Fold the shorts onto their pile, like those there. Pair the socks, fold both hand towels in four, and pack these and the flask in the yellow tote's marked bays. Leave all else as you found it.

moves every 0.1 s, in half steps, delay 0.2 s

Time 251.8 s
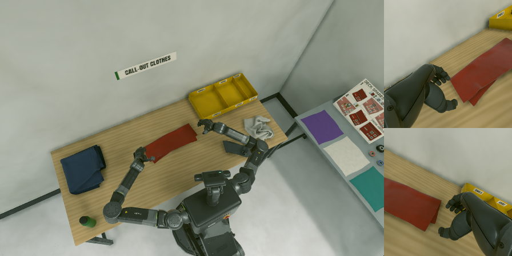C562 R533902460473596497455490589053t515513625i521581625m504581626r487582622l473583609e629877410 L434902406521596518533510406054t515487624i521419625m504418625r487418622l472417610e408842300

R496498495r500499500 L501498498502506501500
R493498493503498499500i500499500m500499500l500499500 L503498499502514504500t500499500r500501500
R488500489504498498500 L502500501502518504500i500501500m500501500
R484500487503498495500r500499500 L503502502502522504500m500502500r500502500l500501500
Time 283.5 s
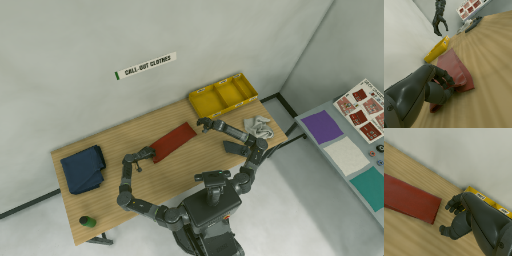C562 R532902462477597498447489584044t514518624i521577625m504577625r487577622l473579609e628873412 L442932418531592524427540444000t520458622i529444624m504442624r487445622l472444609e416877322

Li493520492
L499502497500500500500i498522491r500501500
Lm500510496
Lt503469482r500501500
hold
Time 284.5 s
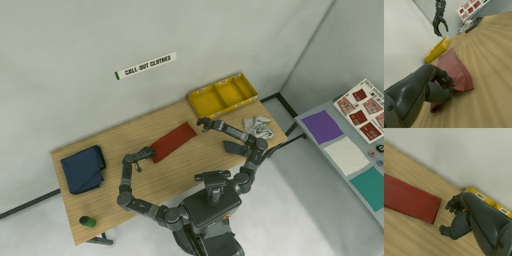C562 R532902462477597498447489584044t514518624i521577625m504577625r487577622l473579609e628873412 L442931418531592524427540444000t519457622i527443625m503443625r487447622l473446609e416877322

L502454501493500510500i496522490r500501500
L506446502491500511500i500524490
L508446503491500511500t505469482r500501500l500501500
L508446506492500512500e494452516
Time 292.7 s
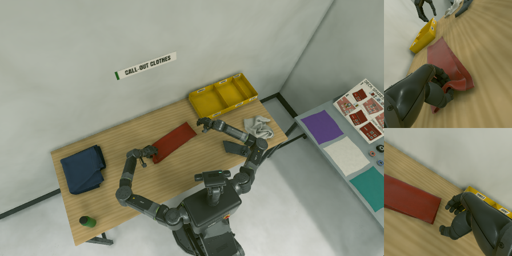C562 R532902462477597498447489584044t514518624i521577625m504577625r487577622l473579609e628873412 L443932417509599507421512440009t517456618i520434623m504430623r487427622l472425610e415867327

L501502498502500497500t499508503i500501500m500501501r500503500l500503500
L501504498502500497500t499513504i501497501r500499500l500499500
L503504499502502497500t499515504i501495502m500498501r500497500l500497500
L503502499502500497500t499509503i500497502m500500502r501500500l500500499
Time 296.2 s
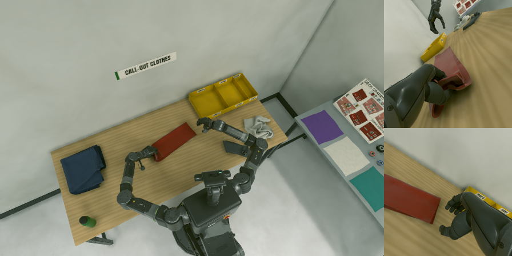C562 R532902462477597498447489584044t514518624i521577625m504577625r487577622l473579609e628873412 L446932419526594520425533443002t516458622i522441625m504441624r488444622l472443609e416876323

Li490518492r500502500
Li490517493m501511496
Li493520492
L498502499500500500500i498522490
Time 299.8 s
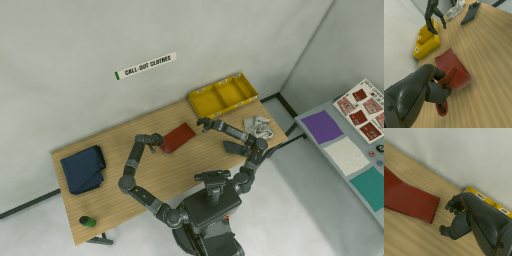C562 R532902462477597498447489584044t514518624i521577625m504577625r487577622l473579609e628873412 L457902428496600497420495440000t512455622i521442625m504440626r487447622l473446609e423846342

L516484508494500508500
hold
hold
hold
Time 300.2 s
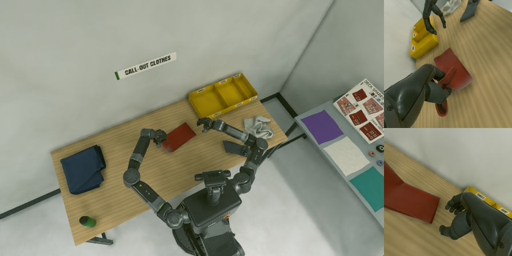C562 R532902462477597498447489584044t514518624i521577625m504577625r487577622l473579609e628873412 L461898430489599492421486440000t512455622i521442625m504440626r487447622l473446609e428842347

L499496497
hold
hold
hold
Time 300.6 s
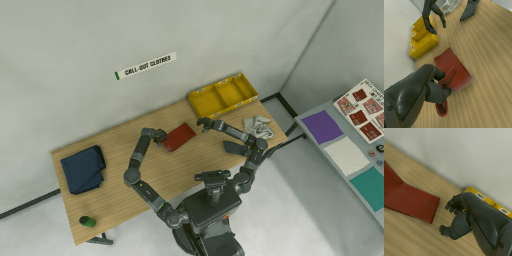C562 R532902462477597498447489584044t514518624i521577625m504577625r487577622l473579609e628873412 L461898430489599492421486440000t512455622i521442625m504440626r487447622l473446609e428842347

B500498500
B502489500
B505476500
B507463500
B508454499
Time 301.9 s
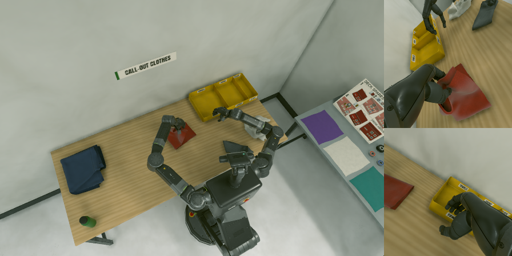C562 R564902486477597497447490584044t514518624i521577625m504577625r487577622l473579609e659873436 L493898454488599492421486440000t512455622i521442625m504440626r487447622l473446609e458842370

hold
hold
hold
hold
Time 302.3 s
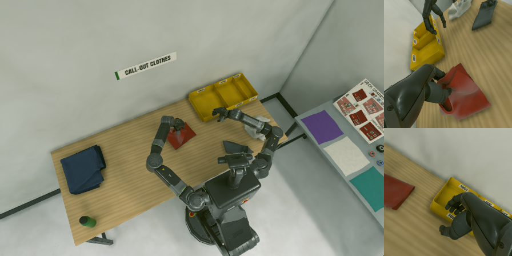C562 R563901485477597498447489584044t514518624i521577625m504577625r487577622l473579609e659873435 L492898453489599492421486440000t512455622i521442625m504440626r487447622l473446609e458842371

hold
hold
hold
hold
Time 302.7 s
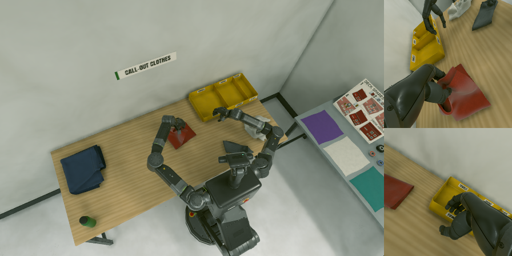C562 R563902485477597498447489584044t514518624i521577625m504577625r487577622l473579609e659873435 L492898454489599492421486440000t512455622i521442625m504440626r487447622l473446609e458842371

L501498498
hold
hold
hold
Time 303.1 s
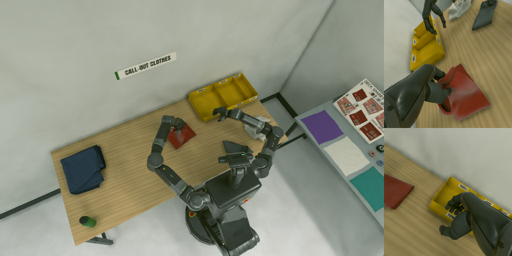C562 R563902485477597498447489584044t514518624i521577625m504577625r487577622l473579609e659873435 L492898454489599492421486440000t512455622i521442625m504440626r487447622l473446609e458842371

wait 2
L505502503499500502500
L511508509498500503500
L519514515497500505500
L524518518497500505500
L524522521496498507500
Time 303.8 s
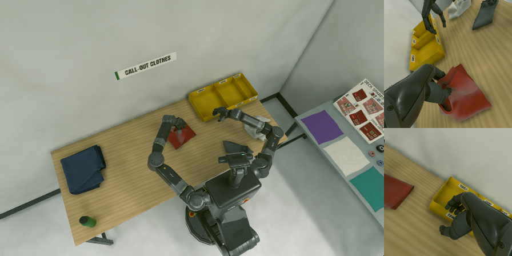C562 R563902485477597498447489584044t514518624i521577625m504577625r487577622l473579609e659873435 L494899455487599491421484440000t512455622i521442625m504440626r487447622l473446609e461842374

L524526521494498508500
L524530521494498508500
L524530521496500507500
L523530520496500507500
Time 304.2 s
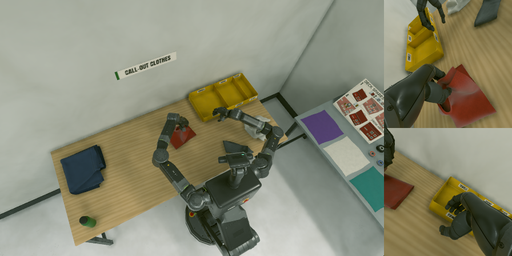C562 R563902485477597498447489584044t514518624i521577625m504577625r487577622l473579609e659873435 L499905460482598486423478440000t512455622i521442625m504440626r487447622l473446609e469845381

L519532518494500508500
L519534515494500508500
L519536515496500507500
L517536514497500505500e546518525
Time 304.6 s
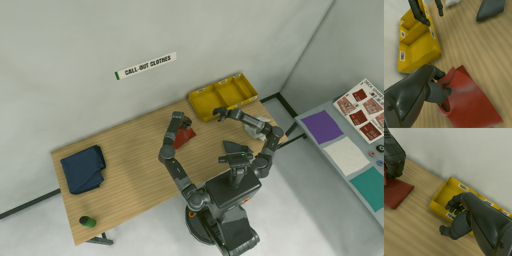C562 R563902485477597498447489584044t514518624i521577625m504577625r487577622l473579609e659873435 L503912465477596482425471441000t512455622i521442625m504440626r487447622l473446609e478849387

L516538513496500507500
L515536510496500507500r500501500
L512534508498500506500
L507526504499500504500
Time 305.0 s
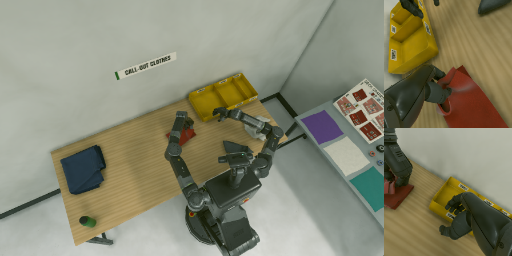C562 R563902485477597498447489584044t514518624i521577625m504577625r487577622l473579609e659873435 L507921468473594478426465442000t512455622i521442625m504440626r487448622l473446609e488854392

L506520502498500503500
L503510499
hold
hold
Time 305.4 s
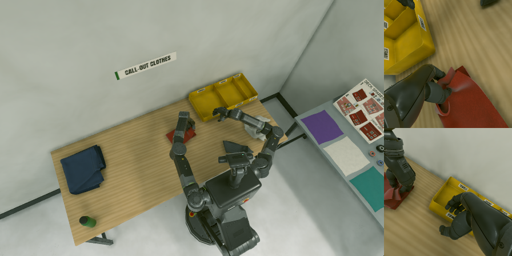C562 R563902485477597498447489584044t514518624i521577625m504577625r487577622l473579609e659873435 L509926470471593477427463443000t512455622i521442625m504440626r487448622l473446609e493857394

hold
hold
hold
hold
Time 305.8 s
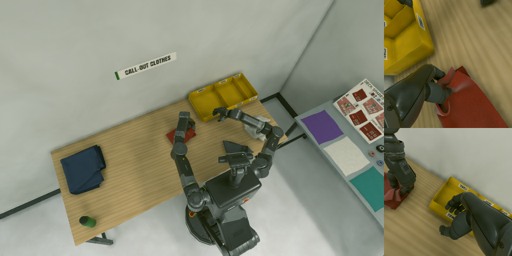C562 R563902485477597498447489584044t514518624i521577625m504577625r487577622l473579609e659873435 L508926470471593477427463443000t512455622i521442625m504440626r487448622l473446609e493857394

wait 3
Lt508469482
Lt506478489i499517493m500510496r500499500l500499500
Lt504497499i500506498m500504499r500495500l499495500e503510499
Lt503509502i500499500m500501500r500493500l500493500
Lt503510502i499499500
Lt503509502m501501499
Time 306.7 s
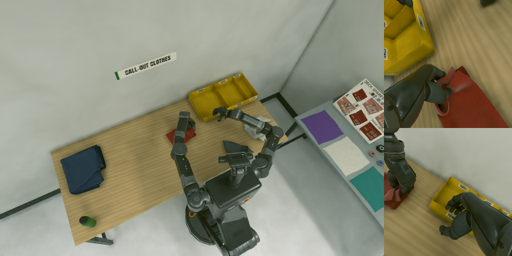C562 R563902485477597498447489584044t514518624i521577625m504577625r487577622l473579609e659873435 L508926470471593477427463443005t514461623i522442625m504440626r487442622l473440609e493858394

Lt502508501i499497500m501499499r500497500l500497500
L501498498t500503500i499496500m501498499r500497500
L501496498i499495500m500497499r500497500l500497500e509510501
L503496499t499501500i499495500m500496499r500497500l500497500e509512501
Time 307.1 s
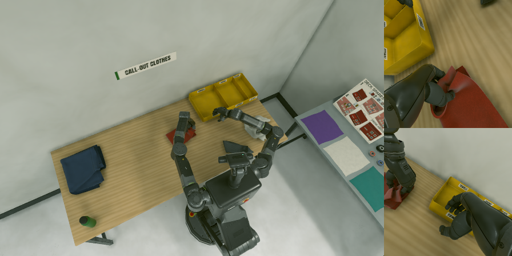C562 R563902485477597498447489584044t514518624i521577625m504577625r487577622l473579609e659873435 L508926470470593477427463443016t516469624i521439625m504438625r487439622l473437609e493858394

L503496499t499503500i500494500m500496499r500496500l500496500e511508502
L504496501i500494500m500496500r500496500l500496500
L504494501t500504500i500494500m500496500r500496500l500496500
L504496498t500503500i500494500m500496500r500497500l500497500
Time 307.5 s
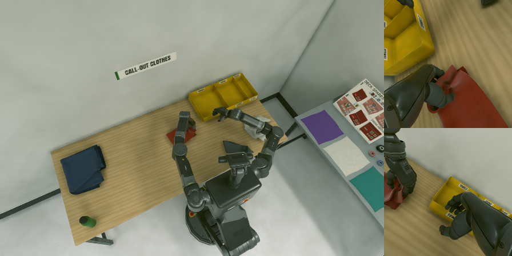C562 R563902485477597498447489584044t514518624i521577625m504577625r487577622l473579609e659873435 L509925471470593477427462443024t515472624i521432625m504433625r487434622l473432609e494860394

L501496498t500504500i500495500m500495500r500496500l500496500
L501496498t500504500i500499500m500498500
L503496499t500505500i501500500m500498500r500495500l500496500
Ll500497500
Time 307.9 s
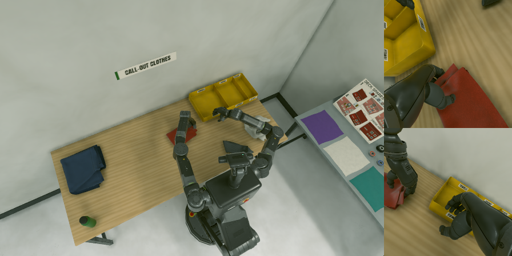C562 R563902485477597498447489584044t514518624i521577625m504577625r487577622l473579609e659873435 L510925471471593477427463443033t515476624i521427625m504428625r487430622l473428609e496860395

L504496498t500504500i500498500m500497500r500496500l500496500
L503496499t500503500i500497500r500497500l500496500
L504494501t500503500i500497500m500497500r500497500
L504494501l500498500
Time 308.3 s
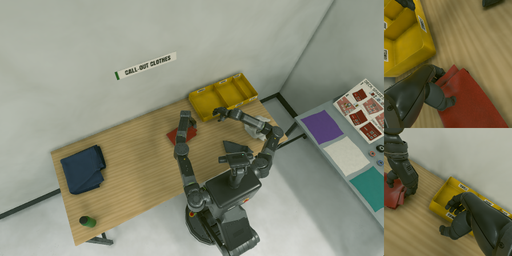C562 R563902485477597498447489584044t514518624i521577625m504577625r487577622l473579609e659873435 L511925472471593477427463443040t515481624i521425625m504425625r487425622l473423609e497860395

L506494502t500502500
hold
hold
hold
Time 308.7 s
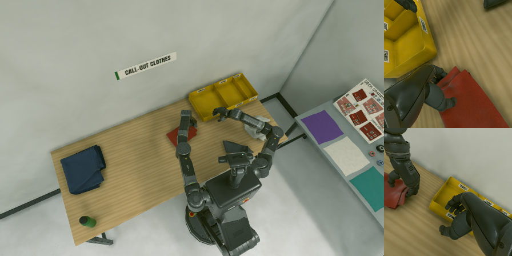C562 R563902485477597498447489584044t514518624i521577625m504577625r487577622l473579609e659873435 L512924472471593477427463443044t515483624i521424625m504424625r487423622l473421609e500860396

hold
L501496496i500499500m500499500l500499500
L506496502505500496500t500501500r500499500
L511494505512502493500t500503500i500497500m500497500r500497500l500497500
L516490506517502489500
L519484508520502487500
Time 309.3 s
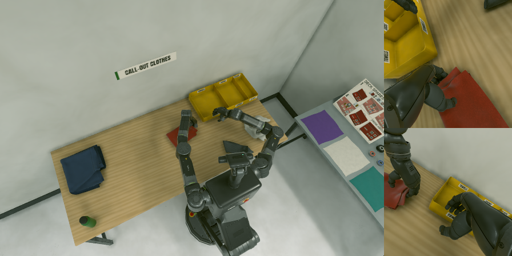C562 R563902485477597498447489584044t514518624i521577625m504577625r487577622l473579609e659873435 L513924473472594479427465442045t515483624i521423625m504423625r487423622l473420609e497860395

L516474506519498486500
L512466501515494488500
L508456498514494490500
L507450497513494492500
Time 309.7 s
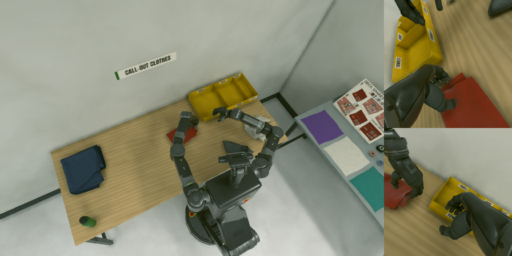C562 R563902485477597498447489584044t514518624i521577625m504577625r487577622l473579609e659873435 L517920475481598492425481437050t514485624i521421625m504421625r487421622l473418609e487858392

L503454495510494492500
L502466494506496494500
L501480496
hold
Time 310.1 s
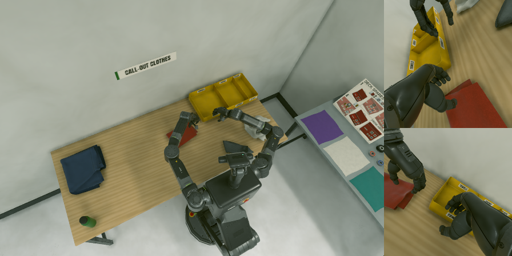C562 R563902485477597498447489584044t514518624i521577625m504577625r487577622l473579609e659873435 L518912475486599499426489433050t514486624i521421625m504421625r487421622l473418609e480855388

hold
R499494497 L496490495499494497500
R499488494 L493480493501488496500
R498482492500502500500 L489470488501482491500e476478486
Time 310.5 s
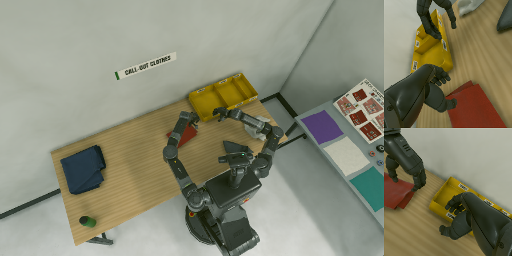C562 R563902485477597498447490584044t514518624i521577625m504577625r487577622l473579609e659873435 L518910475487599499427490432050t514486624i521421625m504421625r487421622l473418609e479854388

R499482490t501499500 L487466484499478490500
R499480490499502502500 L482462481499476487500
R499480487499502502500 L481460478499472487500
R498480484 L478460476499470487500
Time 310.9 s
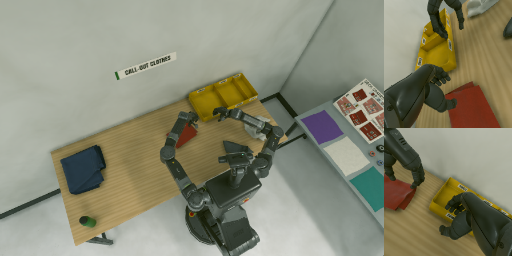C562 R563899484477597498448490585045t515517624i521577625m504577625r487577622l473579609e659872435 L516904473493600498436494423050t514486624i521421625m504421625r487421622l473418609e473850384

R498480484500502500500i500501500m500501500r500501500l500501500 L477466473499470487500
R500482486 L475472469500472486500
R499484483500502500500t500499500 L474478466500472486500
R499486483499502502500 L471482464501470491500e463474461
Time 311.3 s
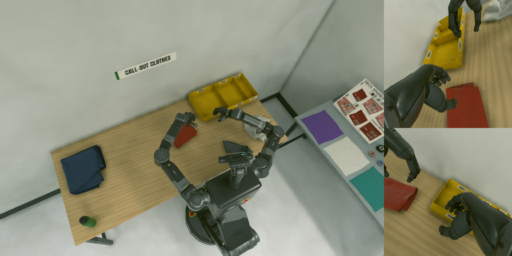C562 R563895481476597498449490586046t515517624i521577625m504577625r487577622l473580609e659871435 L512897468503600497454499411050t514486624i521421625m504421625r487421622l473418609e464845377

R499488483t500499500m500501500r500501500l500501500 L472484462503468492500
R499488480500502500500 L472484460504468493500
R497488479t500499500i500501500 L469486453504468493500
R498488477499502502500 L467486449504470493500
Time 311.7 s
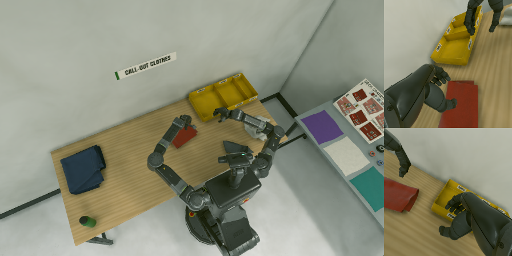C562 R563893478475597497450490586047t515516624i521577625m504578625r487578622l473580609e660870435 L507894461511599500475503403050t514486624i521421625m504421625r487421622l473418609e456840367

R498490477t500499500m500501500r500501500l500501500 L466488446503470492500i500499500m500499500r500499500l500499500
R499492476499502502500 L464488442503468492500e468488443
R498490474t500499500i500501500 L462490439503468495500e469490438
R498490474 L461492436503470495500e472494438
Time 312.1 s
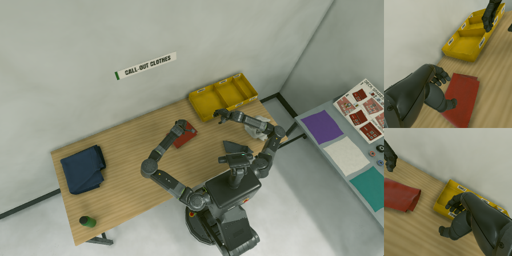C562 R563891473474597497452490587049t515515624i521578625m504579625r487579622l473581609e661870435 L499891449516598507501507400050t514486624i521420625m504420625r487420622l472418609e448837355

R498492474500502500500t500499500m500501500r500501500l500501500 L460492433503468492500t501501500
R499494473 L460494430503468492500
R500494471499502502500t500499500i499501500 L457494428503470495500
R500494471 L459494432503472495500
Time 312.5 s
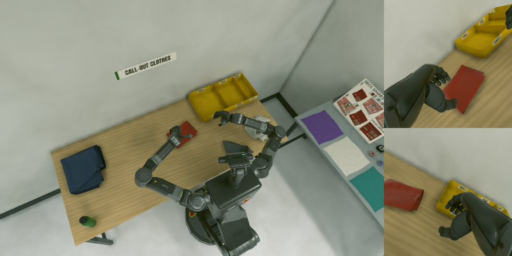C562 R563889468474596498453490588050t515514624i522579625m504580625r487580622l473582609e662870435 L491890436518597514524510404051t515486624i521420625m504420625r487420622l472417609e442837340

R499496476i500501500 L463496437502476494500
R499496480500502500500 L470498447501480496500
R498498484 L479498460502484497500e497502457
R499498490 L488498478
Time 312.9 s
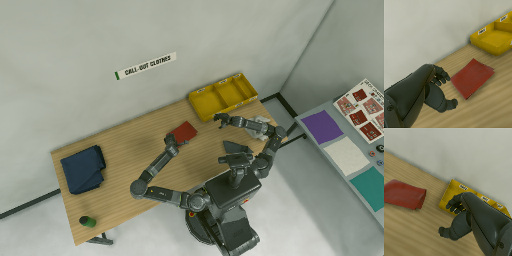C562 R562889464473596497454490588052t515514624i521580625m504580625r487580622l473582609e662870434 L483889424519596519541511409051t515486624i521420625m504420625r487420622l472417609e438840326

hold
hold
hold
hold
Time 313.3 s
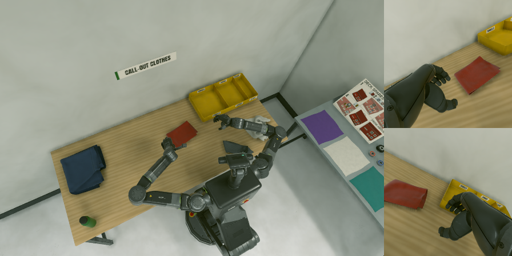C562 R562889462473596497455490589052t515514624i521580625m504580625r487580622l473582609e662870434 L481889420518596521545511412051t515486624i521420625m504420625r487420622l472417609e438840322

hold
B500498500
B498493500
B496486500
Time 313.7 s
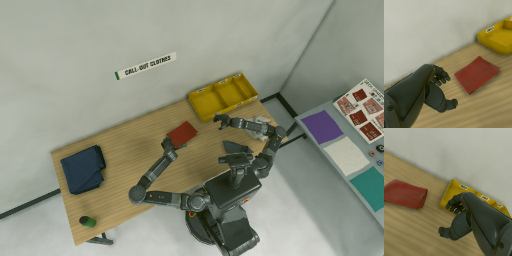C562 R562889462473596497455490589052t515514624i521580625m504580625r487580622l473582609e662870434 L481889420518596521545511412051t515486624i521420625m504420625r487420622l472417609e438840323

B495479500
B493472500
B491465500
B489459500
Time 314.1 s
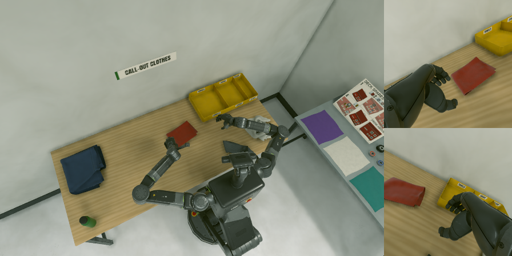C562 R571889464473596498455490588052t515514624i521580625m504580625r487580622l473582609e671869436 L490889422519596521545511412051t515486624i521420625m504420625r487420622l472417609e447840325

B488454499
B487448499
B486444500
B484439500
